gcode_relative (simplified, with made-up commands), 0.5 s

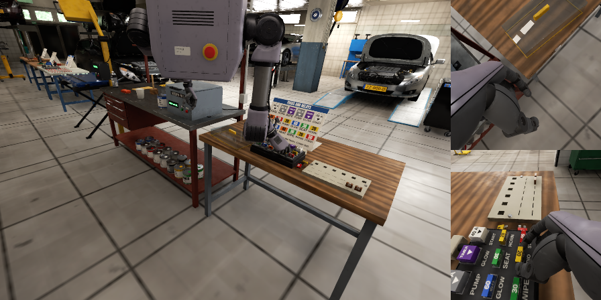R 360 -398 78, 52 -28 -81, -69 -70 -20, 13, tips 14 28 124, 22 66 126, 5 45 62, -12 43 56, -28 41 51. L 598 259 217, -46 34 -82, -51 65 56, 24, tips 15 -20 124, 23 -73 125, 5 -44 74, -11 -40 66, -27 -38 59. Base. Camera -783 -204 631, 88 12 -46, 15 -99 4

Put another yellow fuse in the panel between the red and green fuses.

T1 G91 G1 X-1.7 Y-1.5 Z-2.0 A-0.2 B0.3 C0.0 S0.0
T2 G91 G1 X0.0 Y0.0 Z0.0 A0.0 B0.0 C0.0 S23.6
